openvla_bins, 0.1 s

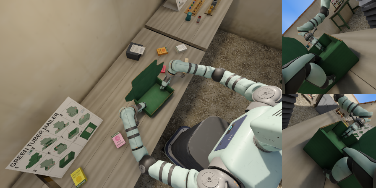R 182 -50 1021, 5 40 92, -70 67 -25, 6, tips 12 33 101, 14 50 103, 4 52 103. L 13 106 939, 14 30 94, -67 73 -14, 8, tips 13 -32 101, 18 -52 104, 3 -53 104. Base. Camera 937, -4 -40 -92

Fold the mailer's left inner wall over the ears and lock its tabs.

128 128 128 128 128 128 0 128 128 128 128 128 128 128 128 128 128 128 129 129 130 127 0 128 128 128 128 128 128 128 128 128 128 128 128
